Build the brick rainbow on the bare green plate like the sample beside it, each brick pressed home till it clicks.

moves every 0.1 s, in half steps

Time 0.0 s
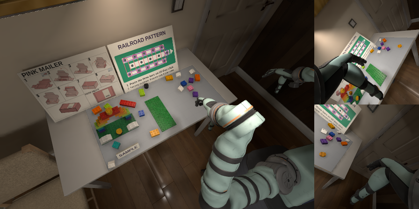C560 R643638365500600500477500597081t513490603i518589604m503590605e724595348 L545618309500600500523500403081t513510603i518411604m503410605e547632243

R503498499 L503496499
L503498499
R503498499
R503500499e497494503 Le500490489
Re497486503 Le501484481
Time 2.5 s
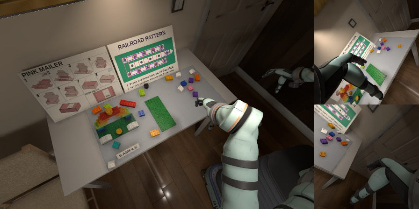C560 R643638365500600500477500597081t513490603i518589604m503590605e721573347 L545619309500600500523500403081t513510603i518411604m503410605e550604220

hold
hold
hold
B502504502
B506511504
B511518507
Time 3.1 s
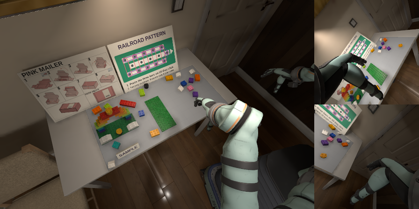C560 R640638365500600500476500597081t513490603i518589604m503590605e718573348 L543618309500600500524500403081t513510603i518411604m503410605e548605220

B514525509
B518532512
B521538514
B524543516
B526548518
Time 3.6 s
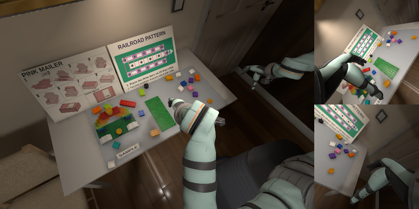C560 R611638369500600500471500596081t513490603i518589604m503590605e693573355 L517618308500600500529500404081t513510603i518411604m503410605e530605219

B529552520
B531556521
B532559522
B533560522
B534561523
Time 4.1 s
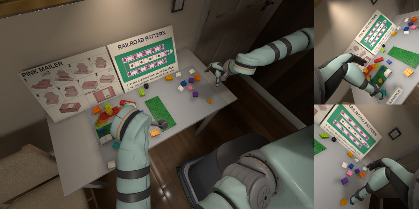C560 R566638372500600500463501593081t513490603i518589604m503590605e651573365 L477618303500600500536500407081t513510603i518411604m503410605e499605216

B534561523
B533561523
B532559522
B531556521
B529553520
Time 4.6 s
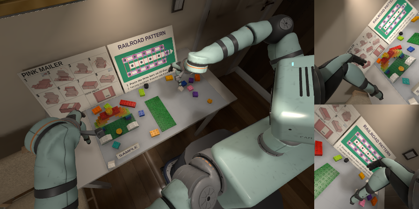C560 R521638371501600500456500590081t513490603i518589604m503590605e605573371 L438619295500600500544500410081t513510603i518411604m503410605e467605210

B527549518
B525544517
B522538515
B518532512
B514526509
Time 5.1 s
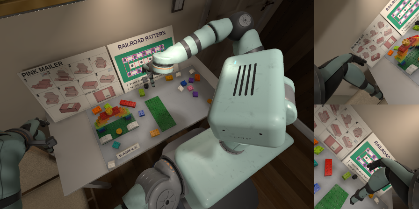C560 R491638369501600500451501587081t513490603i518589604m503590605e573573373 L412619288500600500549500413081t513510603i518411604m503410605e444605204

B511520507
B507513505
hold
hold
hold
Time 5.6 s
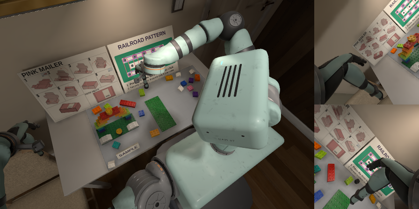C560 R485638368500600500450500586081t513490603i518589604m503590605e565573373 L408618286500600500550500414081t513510603i518411604m503410605e439605202

hold
hold
hold
hold
R503500493494502504500
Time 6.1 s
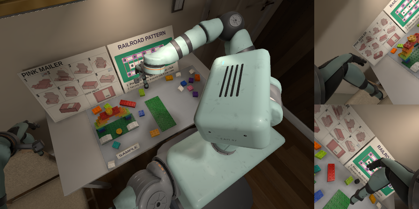C560 R484638367500600499450501586081t513490603i518589604m503590605e564573373 L407618286500600500550500414081t513510603i518411604m503410605e439605202

R503506482482504508500e503510508
R497512469467508513500e502518511
R490516453454514519500e508524518 L504496500
R487514439439520524500e511530521
R482504429424526526500e516536525
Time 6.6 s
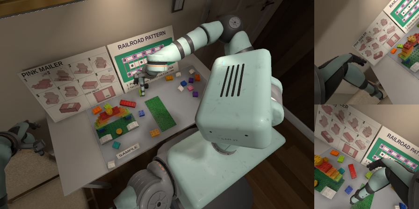C560 R481642354482590460459530586081t513490603i518589604m503590605e567578377 L408618286500600500550500413081t513510603i518411604m503410605e439605202

R481488422408536529500e525544531
R478466423395546528500e528556534
R476442435379554526500e533564536
R474416456365562523500e537562531
R475394493350570517500e542566529
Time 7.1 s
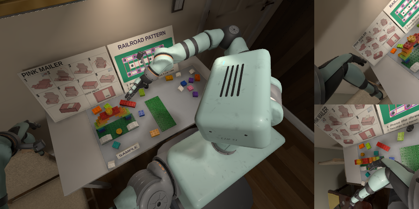C560 R472625336434506425477593528081t513490603i518589604m503590605e575592386 L408618286500600500550500413081t513510603i518411604m503410605e439605202

R480384535337572511500e548572527
R491390584328572507500
R507410633320572506500
R528442673314572506500
R553484698312570509500e564576505
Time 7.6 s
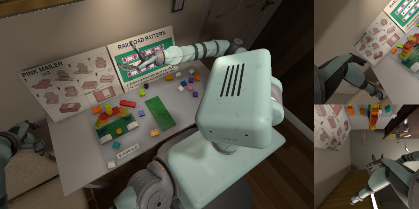C560 R472601373416459537450531420081t513490603i518589604m503590605e590610391 L408618286500600500550500413081t513510603i518411604m503410605e439605202

R577530701316570517500e569576499
R601572691322574522500e565570493
R622604669334578526500e569562488
R639628635347582529500e567556483
R649638598364584530500e568548479
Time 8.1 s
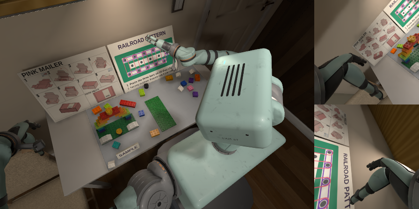C560 R504630419464556575424436511081t513490603i518589604m503590605e609627389 L408618286500600500550500413081t513510603i518411604m503410605e439605202

R654636563384586524500e562540477
R652628533399586519500e556532477
R645612508416582513500
R634594491431576506500
R620574482446568501500e538516478
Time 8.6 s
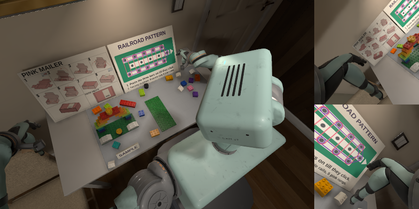C560 R543662422491597524475474593081t513490603i518589604m503590605e626635382 L408618286500600500550500413081t513510603i518411604m503410605e439605202

R606556476458558497500e533512481
R591544475467548496500e528508483
R572530478474538494500e520506486
R554520482483530494500e514504491
R537512486490520494500e508502495
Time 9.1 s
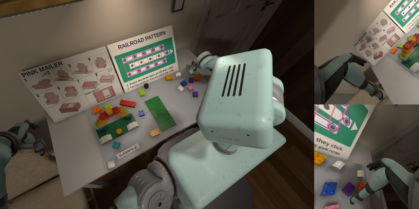C560 R563672416499600502511498599081t513490603i518589604m503590605e634637377 L408618286500600500550500414081t513510603i518411604m503410605e439605202

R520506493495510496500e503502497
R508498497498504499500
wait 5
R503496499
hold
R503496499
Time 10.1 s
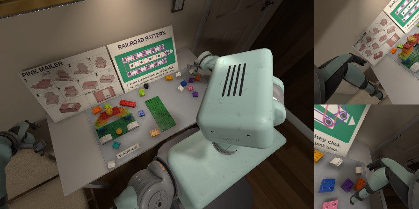C560 R564672416500600500514500599081t513490603i518589604m503590605e634637377 L408618286500600500550500414081t513510603i518411604m503410605e439604202

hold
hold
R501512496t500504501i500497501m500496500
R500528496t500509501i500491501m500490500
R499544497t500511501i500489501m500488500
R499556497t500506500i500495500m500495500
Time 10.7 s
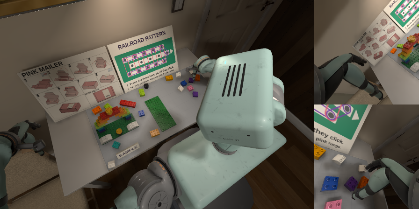C560 R564680415500600500514500599068t513499605i518579606m503580605e634640376 L408618286500600500550500414081t513510603i518411604m503410605e439604202

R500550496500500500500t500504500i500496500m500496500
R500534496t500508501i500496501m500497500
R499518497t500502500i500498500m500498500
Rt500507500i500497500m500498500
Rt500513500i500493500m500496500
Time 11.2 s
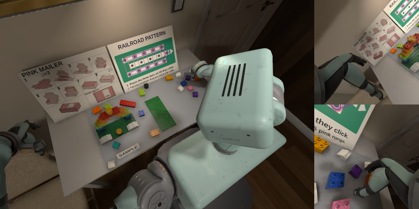C560 R563687415500600500514500599058t513506605i518575606m503577605e633645374 L408618286500600500550500414081t513510603i518411604m503410605e439604202

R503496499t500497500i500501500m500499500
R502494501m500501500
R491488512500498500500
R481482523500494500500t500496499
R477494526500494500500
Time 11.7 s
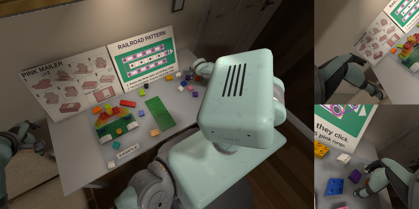C560 R560685418500600500511500599062t513502605i518577606m504577605e631645376 L408618286500600500550500414081t513510603i518411604m503410605e439604202

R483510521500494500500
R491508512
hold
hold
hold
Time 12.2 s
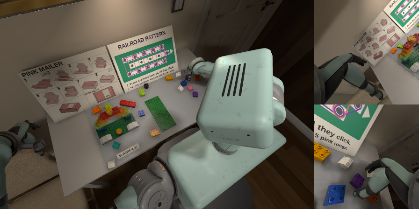C560 R558687420500600500509500600063t513502604i518577606m504577605e629646376 L408618286500600500550500414081t513510603i518411604m503410605e439604202

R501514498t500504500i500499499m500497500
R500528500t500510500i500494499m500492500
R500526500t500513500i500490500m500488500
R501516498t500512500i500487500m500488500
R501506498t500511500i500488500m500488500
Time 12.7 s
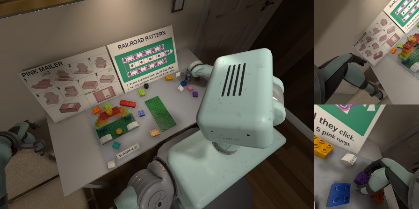C560 R558692420500600500509500600041t513513604i518568605m504566605e628649375 L408618286500600500550500414081t513510603i518411604m503410605e439604202

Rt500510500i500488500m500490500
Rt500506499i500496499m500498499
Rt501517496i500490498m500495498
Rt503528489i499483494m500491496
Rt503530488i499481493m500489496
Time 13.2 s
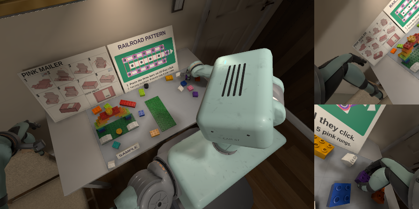C560 R558693420500600500509500600026t513521604i517560605m503560605e628649375 L408618286500600500550500414081t513510603i518411604m503410605e439604202

Rt503530488i499478493m500487496
R503496499
R503490499
R503482499t503528489i500480494
R501460498t502526491i500483495m501490497
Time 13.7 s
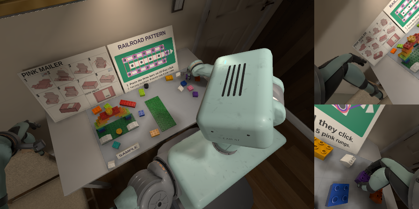C560 R558690420500600500509500600026t513521604i517559605m503559605e628648376 L408618286500600500550500414081t513510603i518411604m503410605e439604202

R501442498500502500500t502523492i500485495m501491497
R501456498t501520494i500486496m501492498
R502482501t501518495i500487497
Ri500488497m500493498
Rt501517495i499489497
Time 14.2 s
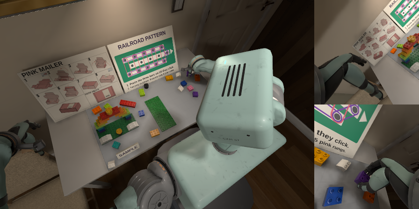C560 R558683421500600500510500599026t513520604i518559605m504559605e628645377 L408618286500600500550500414081t513510603i518411604m503410605e439604202

R501498496t501517495i499490497 L504500500500502500500t500498501i500502501m500503500
R490496488500496500500t501518495i499489497 L512512496500512500500t500492501i500508501m500508500
R475496475500490500500t501521493i500486496m500492497 L522526493500524500500t500496501i500505501m500501500
R458496458500486500500t502524492i500484495m501491497 L529538492500532500500t500484503i500510502m500506500
R445498447500482500500t502525491 L531544491500536500500t500496500i500502500
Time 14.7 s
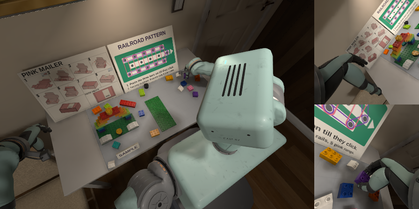C560 R551683414501600500502500600026t513520604i518559605m504559605e625646378 L413625285500600500533500406070t513500606i518420606m504416605e440608199

R436498439500478500500i499484495m500490497 L533546491500538500500i500503500
R430496432499476502500 L533546491500538500500m500504500
R430496432499476502500 L533546491501536498500t500491500i500506500m500505500
R430496432500476500500t502524492m501491497 L533546491501536498500t499500500i500500499m500502500
R430498432500476500500t502523493i500485496 L533546491500538500500t500501500
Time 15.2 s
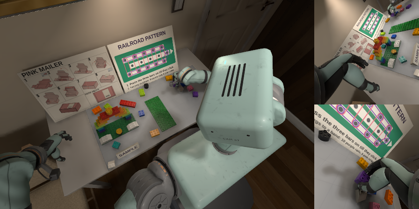C560 R531683396501600500479500598026t513520604i517559605m503559605e611652380 L421639283500600500498500400061t513496605i518423606m504422605e443618196

R430498432499476502500t502522493i500486496m501492497 L533546491500538500500
R430496432497476501500t501521493i500487496 L533544491500538500500i500499500m500499500
R430496432498476499500t501520494 L535544492500538500500
R433500436500476500500 L535546492500538500500
R437506440499476502500t502520494i499488497 L535546492500536500500
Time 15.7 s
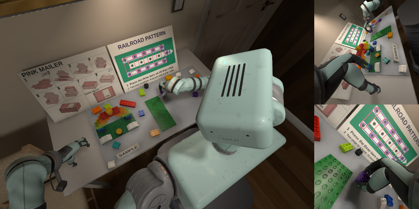C560 R512683378501600500458500591026t513520604i518558605m504559605e593656379 L430653281500600500462500407066t513500605i518421605m504421605e445625195

R457518456499482502500 L533546491500536500500
R476528474499488502500 L535544492500538500500
R492526488t502522493i499487496 L535544492500538500500
R501518498 L534544494498538499500
R502512501i499486496 L534546494498536499500
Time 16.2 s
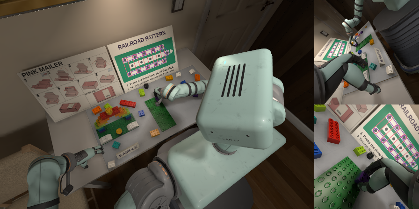C560 R506690373501600500451501587026t513520604i517559605m504559605e588660376 L439666279500600500432500427066t513500605i518421605m504421605e445631196

R503508499t502523493 L533546491500536500500
L531546491500538500500
L533546491500538500500
L531546492500536500500
L527546496500536500500
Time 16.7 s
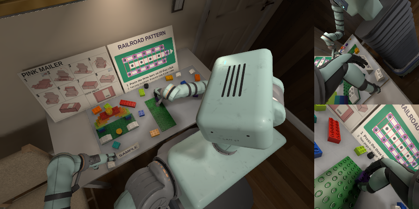C560 R506690373500600500451500587026t513520604i517559605m504559605e588660376 L447680277500600500411500455066t513500605i518421605m504421605e443636199

L520544497500532500500
L512538496500526500500
L508520497500514500500
L504504500
L503498499
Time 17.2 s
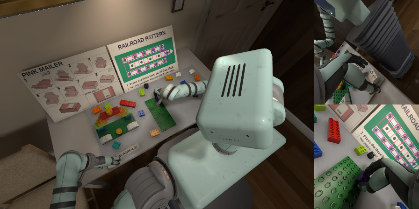C560 R506690373500600500451500587026t513520604i517559605m504559605e588660376 L449687277500600500405500469066t513500605i518421605m504421605e442639203

hold
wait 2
L503494499
L504494500
L504494500
hold
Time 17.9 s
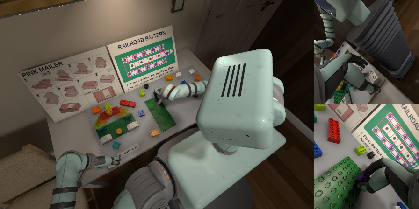C560 R506690373500600500451500587026t513520604i517559605m504559605e588660376 L449687277500600500405500469066t513500605i518421605m504421605e442639202

hold
hold
R504498500500498500500 L506514502t500496500i500506500m500506500
R504494500 L509528504t500491500i500512500m500511500e508532507
L507524503t500490500i500512500m500512500e509530505
L504514500t500490500i500512500m500512500e505516504
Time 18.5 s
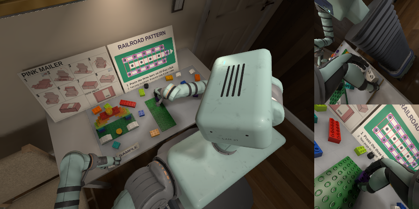C560 R506690373500600500450500587026t513520604i517559605m504559605e588660376 L450692277500600500405500469050t513493605i518431605m504430605e443644203

L503506499t500491500i500512500m500512500e501504503
R503496499 L503498499t500491500i500510500m500511500
Lt500490500i500505500m500505500
Lt500498499i500503499
R502498501 Lt501486496i500510497m500505498
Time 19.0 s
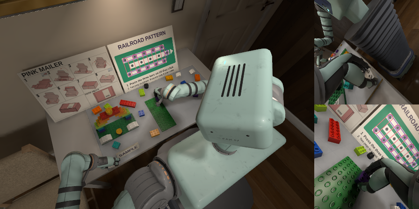C560 R506690373500600500450500587026t513520604i517559605m504559605e588660376 L450693277500600500405500469029t513483605i518442605m504441606e443644203

R502498501500498500500 Lt502475492i499518494m500510496
R503500499 Lt503469489i499521493m500511496
R503502499
R503506499 Lt503468488i499522492m500512496
R503508499 Lt503470489i499521492
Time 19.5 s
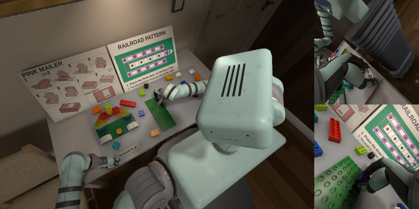C560 R506691373500600500450500586026t513520604i517559605m504559605e589660376 L450692277500600500405500469026t513482604i517444605m503443605e443644203

R503512499t501523492i501486496m500492498 L502492501t502472490i500519493m501511496
R504516501 L502482501500502500500t502476493i501517495m501508497
R504516501 L502458501t501481495i501514496m501507498
R502520501t502526491i499484496m500491498 L502442501t500484496i500511497m500506498
R502520501t503528490i499483495m500490497 L502458501t500488497i500509497m500505498
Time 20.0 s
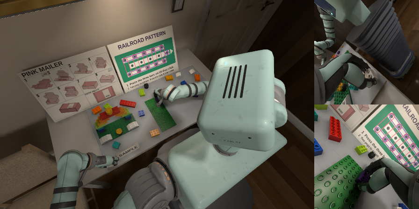C560 R506692373500600500450500586026t513520604i518558605m504558605e589660376 L450685277500600500405500470026t513483604i517444605m503443605e441638203

Rt503530489i499482494 L501484503t499490498i500508498m500504499
L501496503t500489498
Rt503529489 Lt501482496i500511497m501506498
R503516499t502523493i499487496m500493498 L503494503t502477494i500514496m501508498
R504506500t501508498i500496499m500498499 L509484510500498500500
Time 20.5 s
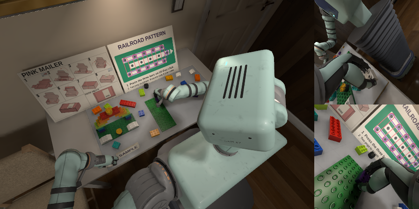C560 R506692373500600500450499586026t513520604i518558604m503558604e589661375 L450683277500600500405500470027t512483604i518445605m504444605e440637203

R505496498t500499500i500501500m500501500 L518474520t502477493i499515495m500509497
R503496497t500498500i500501500m500501500 L540476537500496500500t502478495i499514496m500508497
R503496499t500498500i500501500m500501500 L562482551500494500500t502480495i499513496e474512541
Rt500498500i500502500m500502500 L575488561500494500500t502481495i499512496m500507497e467524558
R503492499t500494500i500506500m500505500e498492506 L579494567503494499500t502482496i499511497e463530574
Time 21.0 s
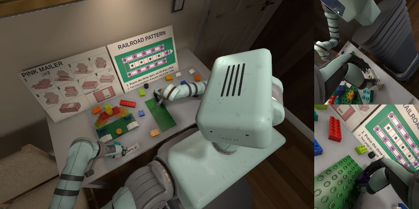C560 R507692373500600500450501586031t513517604i518560604m503560605e589661376 L462679288500600499406500466026t512483604i518445605m504444606e434638212

R503476499i500507500m500506500 L581496569503492499500t501484497i499510497m500506498e468538584
R507462503t500496500i500505500 L582496570501492498500i499509497e474548597
R527458519t500499500i500502500 L582496570501494498500t501485497m500505498e481554606
R551460539i499500501 L582496570503494499500e492558615
R572474553 L584494571503492499500e504556619
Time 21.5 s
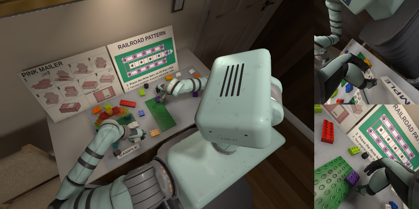C560 R512683377500600500450500586042t513512604i518567605m503566605e594656379 L483679307500600499408500460027t513484605i518445605m504444605e427650239

R582488559 L584494571503492499500t502483496i500510497e514550621
R585496563 L582498570503494499500t502481496i500511497m500506498e526544621
R585498564 L581502569501494498500e537542615
R585498564500502500500 L578512566501494498500t502480495e548540600
R583498562 L571524559503494499500t502481496e554542578
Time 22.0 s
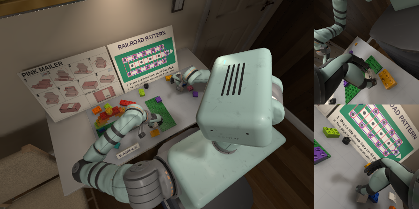C560 R534682395500600499450501587042t513512604i517566605m503566605e621648379 L504680327501600499411500455027t513483605i518445605m503444605e435661270

R578502558 L549536540502494501500t501482496e547540539
R570508552 L527542519e536536507
R547516535 L510534506503498499500
R525524518 L502522501
R510516506 L501514498t501483496i499511497
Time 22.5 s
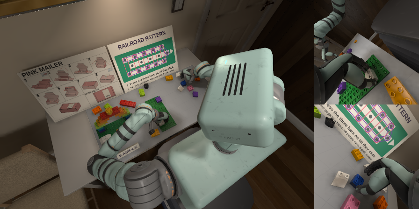C560 R550686407500600499450501587042t513512604i517566605m503566605e635643374 L512689333501600500412501452027t513483605i518445605m503444605e443669274

L501508498
hold
L499500497
hold
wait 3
R497496497
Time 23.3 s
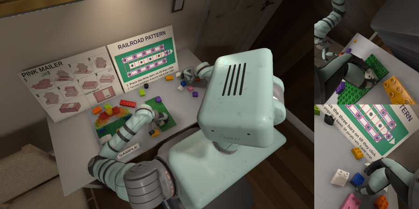C560 R550687407500600499450501587042t513512604i517566605m503566605e636643374 L512690333501600500412501452027t513483605i518445606m503444605e443670273

hold
hold
hold
R496498499t500501501m500499501 L499496497
R494500498 L499492497
R496510499t500501500
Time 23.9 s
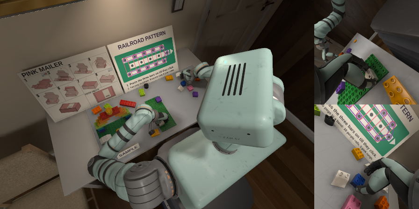C560 R549687407500600499450501587041t513513605i517566605m503566605e635644374 L512690333501600500412501452027t513483605i518445606m503444605e443669273

R499520497 L501496498500498500500
R500522496 L501500498
R501518496 L501502498
R501508498 L499506497
L499508497
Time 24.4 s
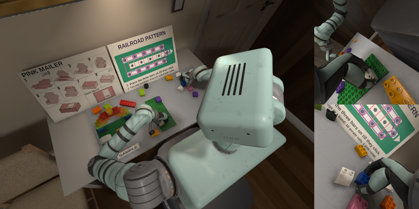C560 R549693407500600499450501587040t513513604i517566605m503565606e634647373 L512690333501600500413501451027t513483605i518445606m503444605e443670273

L498510499
L497516501
L497518501
L497518501t501481496i499512496
Lt501479495i499513496m500507498
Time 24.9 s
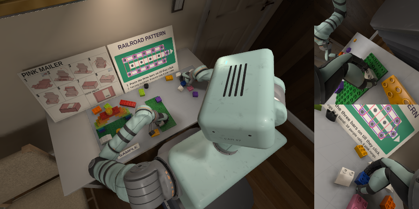C560 R549692407500600500450500587040t513513604i517566605m503565606e634647373 L512692333502600501413502451026t513484605i518446605m503445605e444671272

Lt502476494i499514496
Lt502475493i500514495m500507497
hold
Lm501507498
Lt502474493i499514496
Rt500505500i500494500m500494500 L498508499t502472492i499516495m500508498
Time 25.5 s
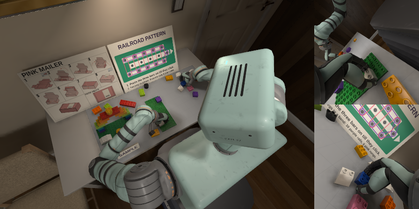C560 R549693407500600499450500587040t513513604i517566605m503565606e634647373 L512692333502600501413502451026t513484604i518446604m504445604e444671272

Ri500490500 L501498498
Ri500495500m500494499 L501494496t502473492i499515495
Rt500504500i500494500m500495500 Lt502475493i499514495m501507497
Rt500505499i500496499m500498499 Lt502478495i499512496m501506498
Rt501517496i500488497m500494498 Lt501481496i500511497
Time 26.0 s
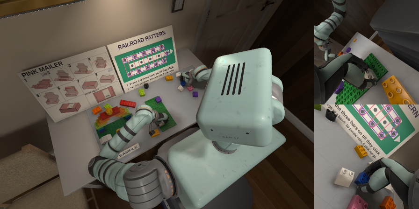C560 R549693407500600499450501587029t513517605i517558606m503559606e634647373 L512692333501600500413501451026t513484605i517446605m504445605e443670272

Rt503529490i500481493m501491496 Lt501482496i500510497m500505498
R501498498t503532488i499479492m501489496 Lt501484496i500509497
R501496498t503532488i499478492m501488496 L500498500t501485497i500508498m500504499
R501490498m500488496
R499470497t503531488i500479492m500489496 Lt501482496i500511497m500506498
